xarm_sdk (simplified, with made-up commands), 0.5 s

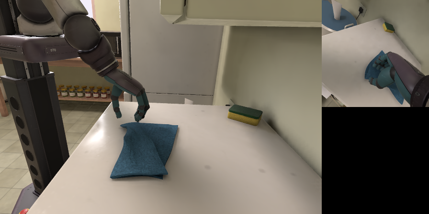R 500 -68 896, -7 -6 -100, 77 63 -9, 35, tips 15 22 125, 21 72 126, 4 72 125, -12 72 122, -28 75 110. Camera 814 -469 1135, -42 82 -39, 88 47 3
arm.set_servo_cartesian([499.5, -68.4, 896.0, -174.8, 0.1, 129.1])
arm.set_gripper_position(311)
arm.move_thumb(14.7, 22.0, 124.5)
arm.move_index(20.7, 72.1, 125.9)
arm.move_middle(4.1, 72.2, 125.3)
arm.move_ring(-12.5, 71.7, 121.7)
arm.move_little(-28.0, 75.0, 109.9)

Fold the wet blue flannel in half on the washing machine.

arm.set_servo_cartesian([514.4, -58.5, 878.7, -180.1, 0.2, 135.4])
arm.set_gripper_position(439)
arm.move_thumb(14.8, 14.6, 124.3)
arm.move_index(20.7, 79.6, 125.7)
arm.move_middle(4.1, 79.6, 125.2)
arm.move_ring(-12.5, 79.7, 121.7)
arm.move_little(-27.4, 81.7, 109.2)
